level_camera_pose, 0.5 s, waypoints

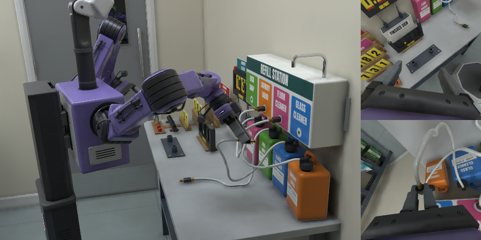R 184 444 1132, 53 78 -34, 32 19 93, 18. L -226 488 1769, 74 66 -16, -49 36 -79, 94. Base. Camera 716, -1 31 95, 100 5 0
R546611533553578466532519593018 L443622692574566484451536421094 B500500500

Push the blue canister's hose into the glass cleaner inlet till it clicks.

R569607531563577493483523596000 L443622692573566484451537421094
